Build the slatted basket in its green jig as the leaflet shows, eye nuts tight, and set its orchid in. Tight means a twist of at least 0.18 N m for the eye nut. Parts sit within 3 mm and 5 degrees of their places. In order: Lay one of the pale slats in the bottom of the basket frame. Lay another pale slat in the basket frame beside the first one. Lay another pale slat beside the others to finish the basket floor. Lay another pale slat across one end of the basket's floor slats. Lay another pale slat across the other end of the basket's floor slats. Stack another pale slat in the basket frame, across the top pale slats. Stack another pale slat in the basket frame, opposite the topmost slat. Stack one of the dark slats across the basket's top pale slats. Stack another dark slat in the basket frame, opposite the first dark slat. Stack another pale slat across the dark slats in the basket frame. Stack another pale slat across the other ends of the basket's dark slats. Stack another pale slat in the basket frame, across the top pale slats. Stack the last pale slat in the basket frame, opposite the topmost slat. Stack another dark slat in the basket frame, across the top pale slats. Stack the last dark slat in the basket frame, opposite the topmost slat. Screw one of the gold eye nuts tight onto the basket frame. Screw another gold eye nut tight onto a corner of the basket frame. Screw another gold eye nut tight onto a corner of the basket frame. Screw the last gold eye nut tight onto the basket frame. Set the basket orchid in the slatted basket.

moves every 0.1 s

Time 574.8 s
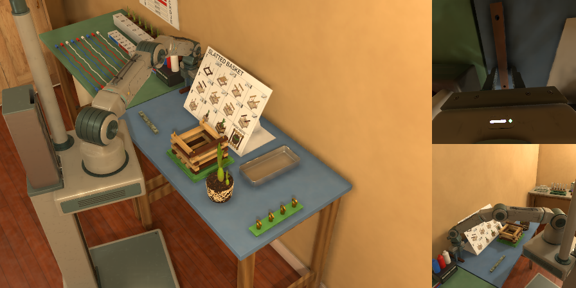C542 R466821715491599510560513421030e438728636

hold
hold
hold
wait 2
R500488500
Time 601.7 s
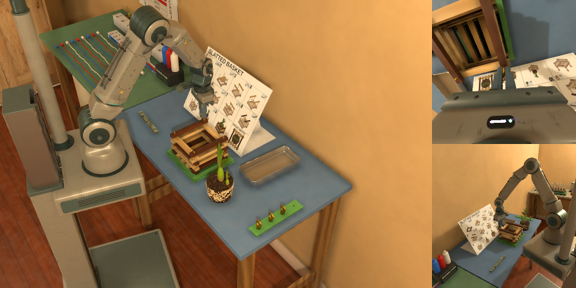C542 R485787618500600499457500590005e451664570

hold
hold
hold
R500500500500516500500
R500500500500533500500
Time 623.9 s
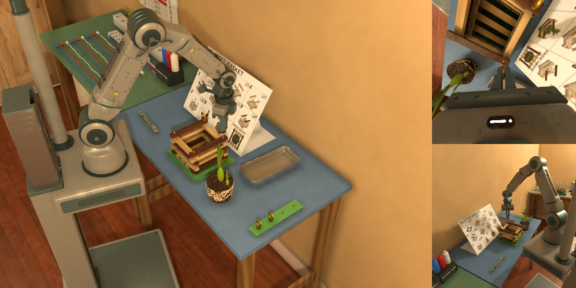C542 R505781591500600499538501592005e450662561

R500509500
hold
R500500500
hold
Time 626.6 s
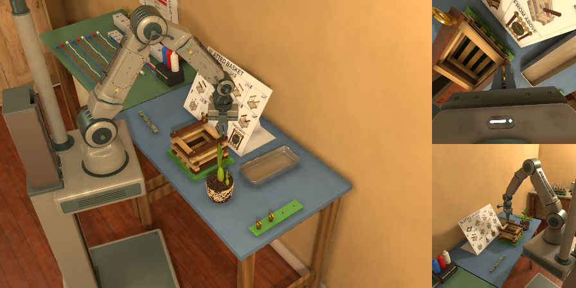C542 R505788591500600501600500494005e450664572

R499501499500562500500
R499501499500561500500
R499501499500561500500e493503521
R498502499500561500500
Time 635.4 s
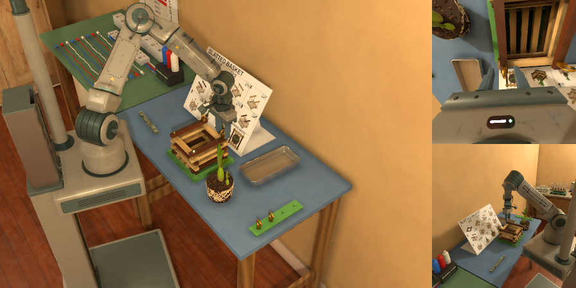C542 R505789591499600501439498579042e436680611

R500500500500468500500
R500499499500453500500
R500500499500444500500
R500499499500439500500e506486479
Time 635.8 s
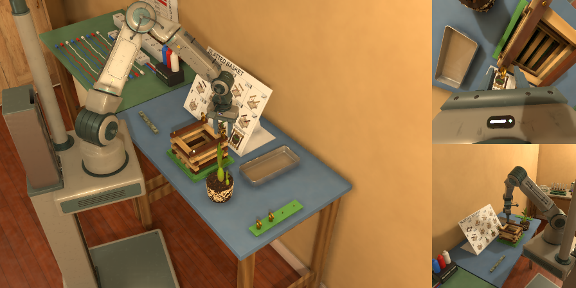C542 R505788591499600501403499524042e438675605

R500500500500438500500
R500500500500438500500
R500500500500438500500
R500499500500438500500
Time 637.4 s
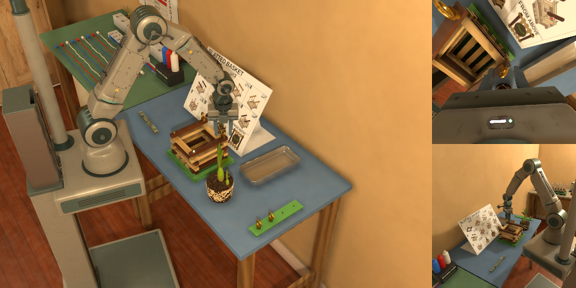C542 R505788591500600501599500513042e450664572

R500499500500438500500
R500500500500438500500
R500500500500439500500e506501485
R500500500500439500500
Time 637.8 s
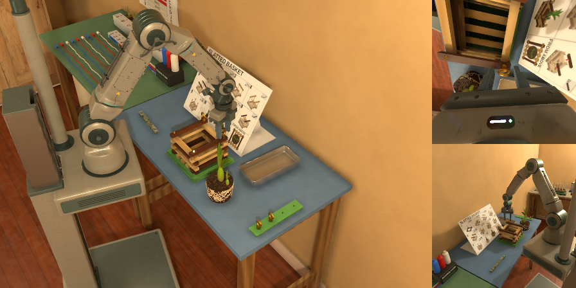C542 R505788591499600500554500584042e453664564

R500500500500440500500
R500500499501446500500
R500500499501457500460
R499500500500475500460
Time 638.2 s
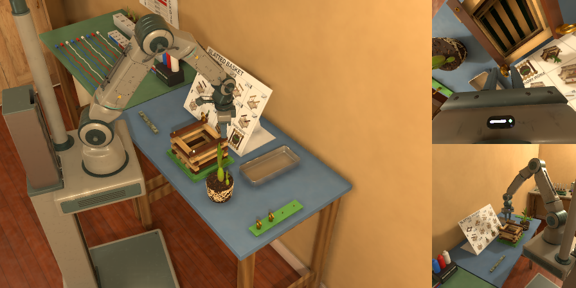C542 R505787591500600500488500599015e455665558

R499500501500491500472
R500500500500499500500
hold
hold
R500500500500516500500
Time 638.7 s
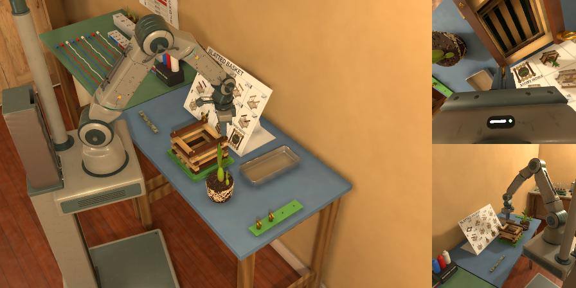C542 R505787591500600500486500599005e456665557

R500500500500533500500
R500501500500548500500e494498517
R500501500500556500500
R500501500500561500500
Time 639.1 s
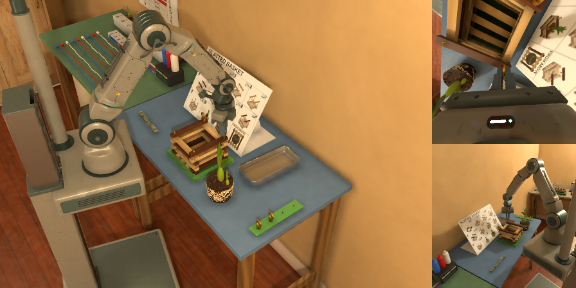C542 R505787591500600500552500585005e453664563

R500501500500563500500
R500501500500563500500
R500501500500563500500
R500501500500563500500
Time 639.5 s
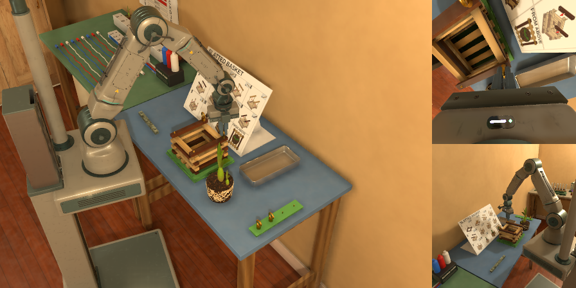C542 R505787591500600501599500513005e451664570

R500501500500563500500
R500501500500562500500e492502520
R499501500500562500500
R499501500500563500500
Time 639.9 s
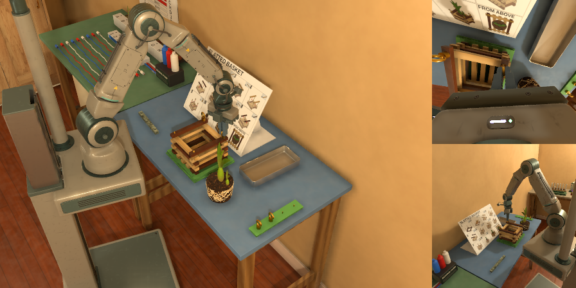C542 R505788591500600501574500432005e448664577

R499501500500563500500
R499501499500562500500
R499501500500562500500
R499501500500563500500e493506523
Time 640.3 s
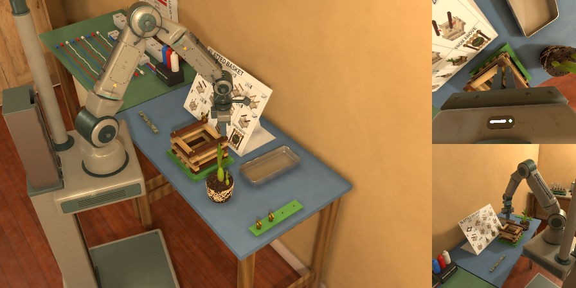C542 R505788591500600501495501400005e445666584

R499501500500563500500
R499501500500562500500
R499501500500562500500
R499501500500563500500
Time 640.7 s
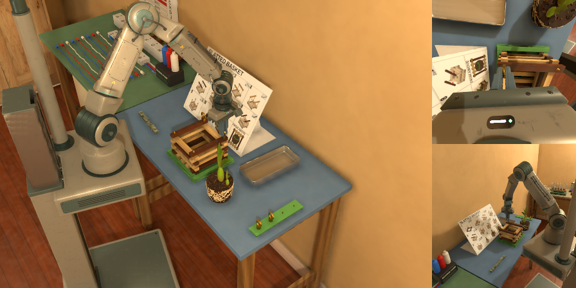C542 R505788591499600501420500441005e442669593

R499501500500563500500e492513526
R499501500500562500500
R499501500500562500500
R499502500500563500500
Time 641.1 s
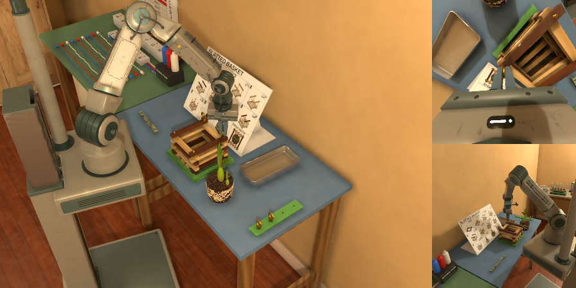C542 R505788591499600501403499524005e439674603

R499502500500561500500
R499501500500552500500
R499501500500540500537
R499501500500523500500
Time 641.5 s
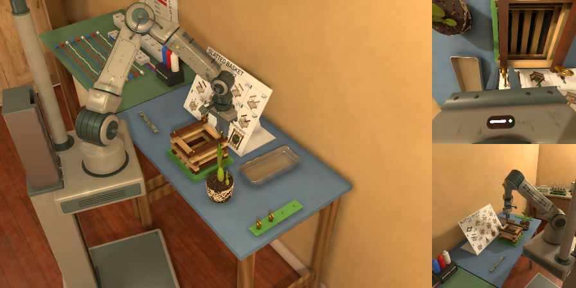C542 R504788591499600501439498579035e437679610

R500501500
hold
R500500500500497500500
R500500500500484500500e501498497
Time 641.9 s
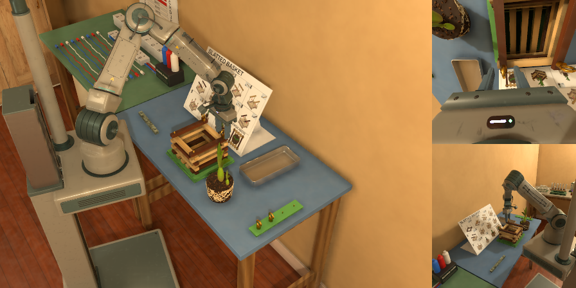C542 R505789591499600501441499580042e436680611

R500500499500469500500
R500500499500453500500
R500500499500444500500
R500499500500439500500
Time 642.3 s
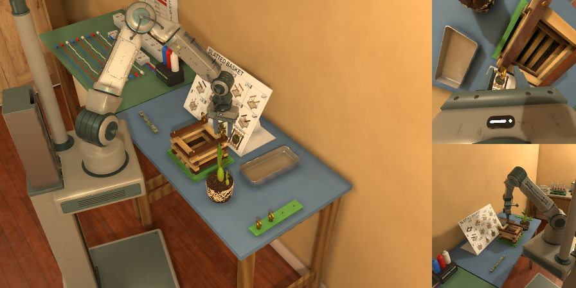C542 R505789591499600501403499524042e438675605

R500499500500438500500
R500499500500438500500e507488479
R500500500500438500500
R500500500500438500500
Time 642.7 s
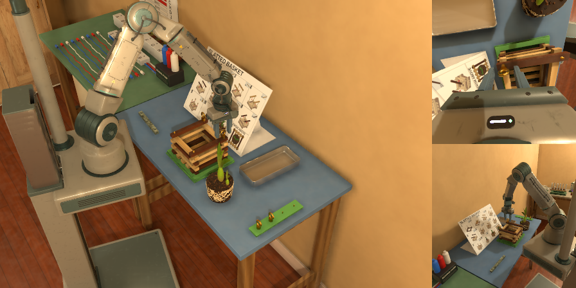C542 R505788591499600501420500441042e441670596

R500500500500438500500
R500500499500438500500
R501500500500438500500
R500499500500438500500e506495482
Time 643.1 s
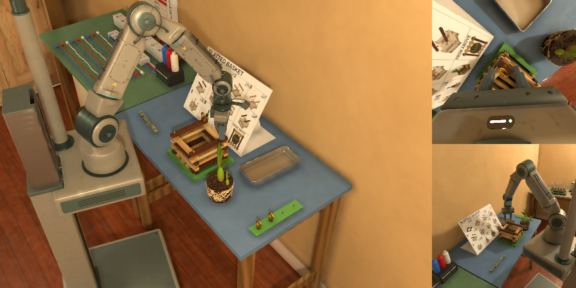C542 R505788591500600501483501401042e444666587

R500499500500438500500
R500500500500438500500
R501500500500438500500
R501499500500438500500
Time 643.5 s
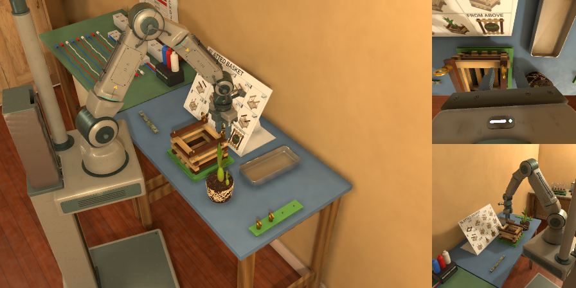C542 R505788591500600501565501424042e447665579

R499500500500438500500
R500500500500438500500
R500500500500438500500e506499485
R500499500500438500500
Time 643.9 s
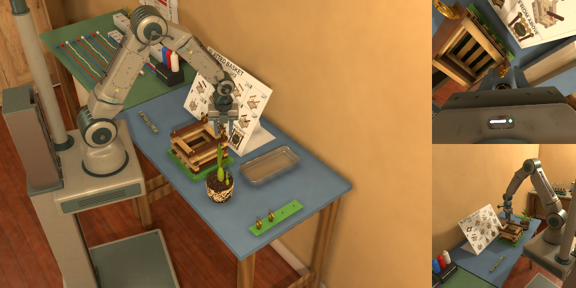C542 R505788591500600501599500512042e450664572

R499500501500438500500
R500500500500438500500
R500500500500438500500
R500500500500438500500
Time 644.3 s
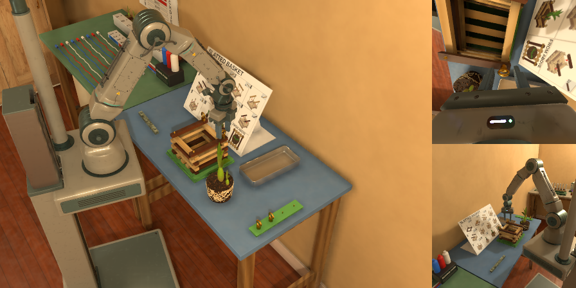C542 R505788591499600500554500584042e453664565

R500500500501440500500
R500500499501447500500e505502487
R500500499500458500460
R499500501500475500460
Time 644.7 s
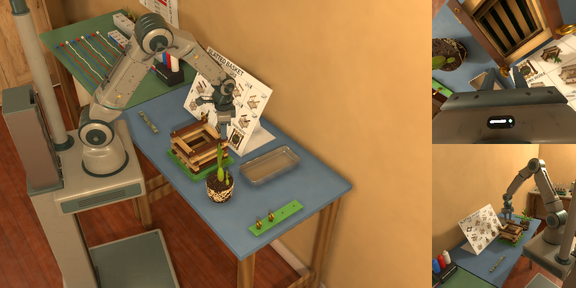C542 R505788591499600500488500599022e455665559

R500500501500490500462
hold
hold
hold
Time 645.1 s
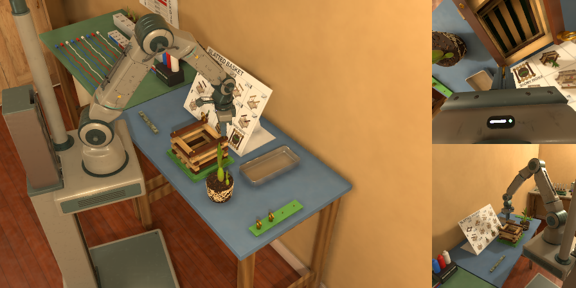C542 R505788591499600500484500599005e455665558

R500500500500516500500
R500500500500533500500
R500500500500547500500
R500500499500555500500
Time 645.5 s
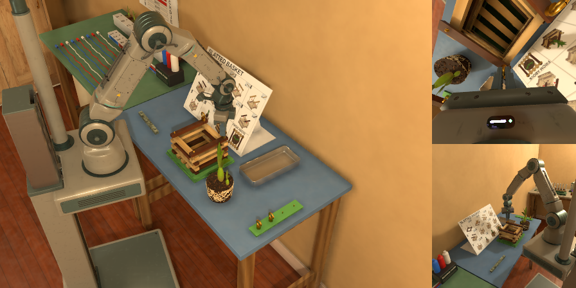C542 R505788591499600500532500595005e454664561

R500500499500559500500
R500500499500560500500
R500500499500560500500
R500501499500560500500
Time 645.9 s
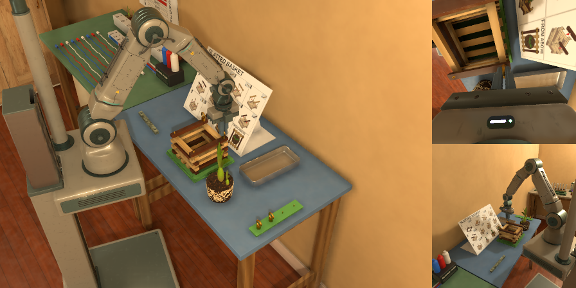C542 R505788591500600501592500539005e452664568

R500501500500559500500
R500501500500559500500
R500501499500560500500e493502520
R500501499500560500500
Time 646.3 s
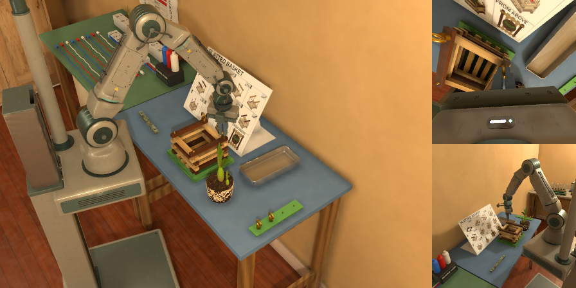C542 R505788591500600501590500457005e449664574

R499501499500560500500
R499501499500559500500
R499501499500559500500
R499501500500560500500
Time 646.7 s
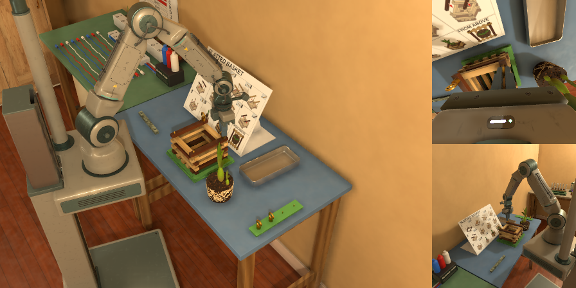C542 R505788591500600501529501404005e446665582

R499501500500560500500
R499501500500560500500e493507522
R499501500500559500500
R498501500500559500500
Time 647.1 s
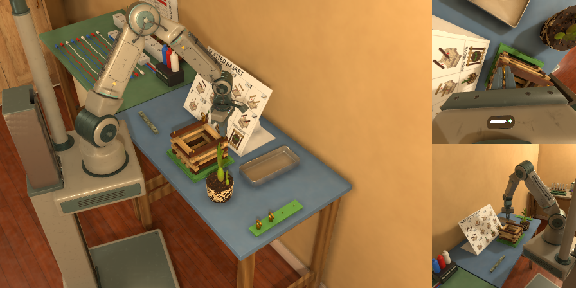C542 R505788591500600500448500415005e443667590

R498501500500560500500
R499501500500558500500
R499501500500550500500
R499501500500539500537e495509517
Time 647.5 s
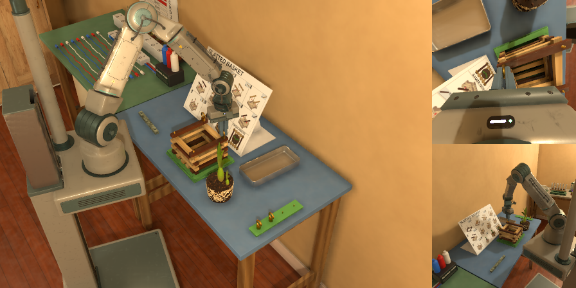C542 R505788591499600500403500474005e441671598

R499501500500523500500
hold
hold
R500500500500497500500
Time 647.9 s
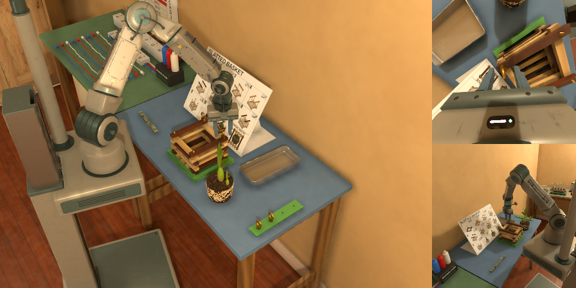C542 R505788591499600500401499487042e440672601

R500500500500484500500
R500500500500469500500
R500500499500454500500
R500499500500444500500
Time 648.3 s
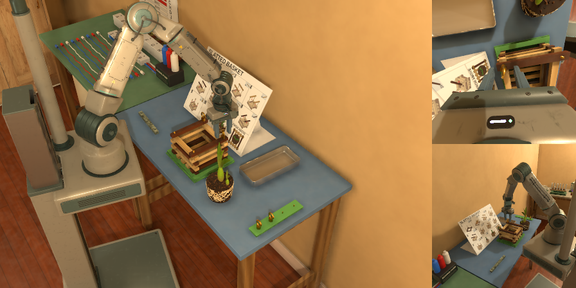C542 R505789591500600500418500442042e441670596

R501499500500439500500
R501499500500439500500e507493481
R500500500500439500500
R500500500500439500500
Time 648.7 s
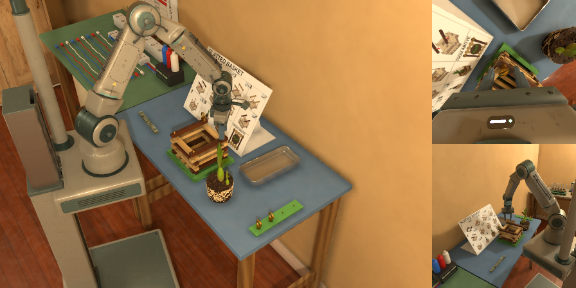C542 R505788591500600501491501400042e444667588

R500500500500439500500
R501500499500439500500
R500500500500439500500
R500499500500440500500
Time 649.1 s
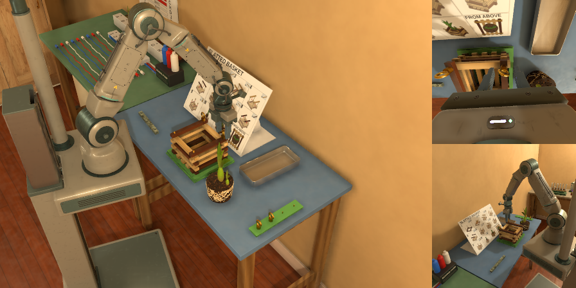C542 R505788591500600501570501428042e447665579

R500499500500447500500e505498488
R500500500500457500460
R500500501500475500460
R500500500500491500462
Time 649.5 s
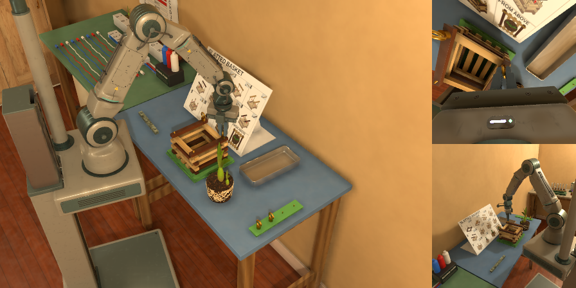C542 R505788591500600501596501471005e449664575

R500500500500499500500
hold
hold
R500500500500516500500
R500500500500532500500
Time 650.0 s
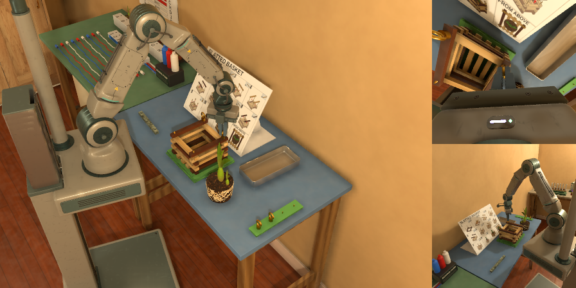C542 R505788591500600501595501470005e449664575

R500500500500543500500
R500500499500546500500
R500500499500548500500
R500500500500549500500
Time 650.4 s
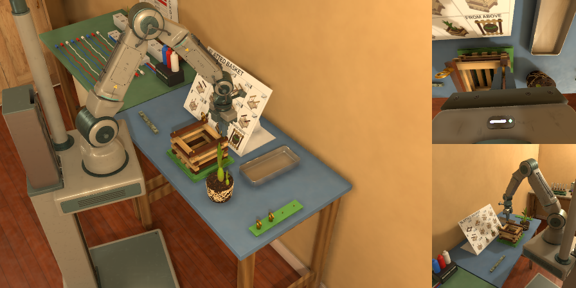C542 R505788591500600501555501416005e447665580

R499500500500549500500
R499500500500549500500
R499500500500550500500
R499500500500550500500
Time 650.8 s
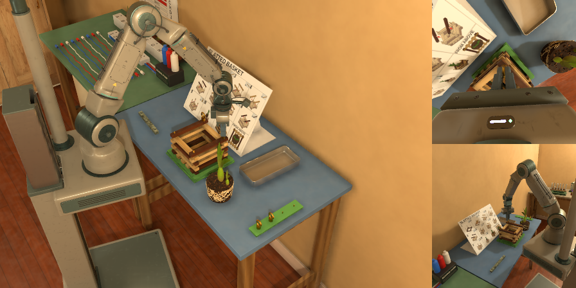C542 R505788591500600501488501401005e444666586

R499500500500546500500e494507518
R499500500500541500500
R499500500500538500500
R499500500500537500500
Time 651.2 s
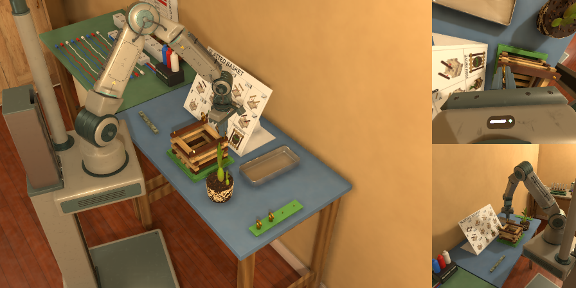C542 R505788591500600500434500425005e442669593

R499500500500537500500
R499500500500537500500
R499500500500537500500
R499500500501536500500
